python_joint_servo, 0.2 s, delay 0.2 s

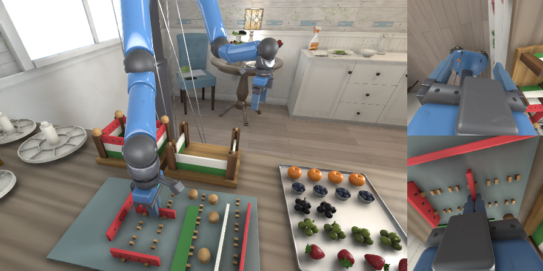R joints 46 34 43 0 -76 111, 454 -599 33, 1 -1 -100, -40 92 -1, 7. L joints -27 26 80 0 -106 27, 532 -15 164, 0 0 -100, 0 -100 0, 94. Torso joints 804. Base. Camera 768 -806 539, -46 68 -57, 83 55 -1
right.servo_j([0.797, 0.591, 0.742, -0.001, -1.323, 1.938])
right.gripper.move(0.007)
left.servo_j([-0.471, 0.449, 1.393, 0.000, -1.843, 0.471])
left.gripper.move(0.094)
torso.move(0.804)
base.move(0.000, 0.000, 0.000)

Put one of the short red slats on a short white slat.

right.servo_j([0.792, 0.551, 0.877, -0.002, -1.417, 1.935])
right.gripper.move(0.000)
left.servo_j([-0.471, 0.448, 1.396, 0.000, -1.844, 0.471])
